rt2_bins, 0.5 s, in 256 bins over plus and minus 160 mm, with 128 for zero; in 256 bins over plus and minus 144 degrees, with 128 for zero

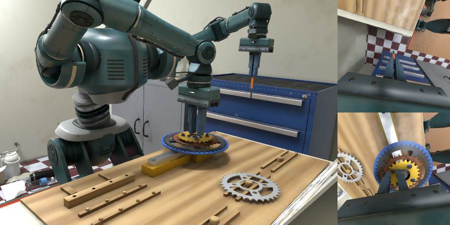R 437 -31 96, 1 0 -100, -100 9 -1, 19. L 408 345 233, 0 0 -100, -100 -3 0, 4. Base. Camera 875 -647 321, -64 73 -23, 75 67 4

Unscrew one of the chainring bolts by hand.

0 130 129 119 128 128 128 212 128 128 128 128 128 128 254 128 128 128
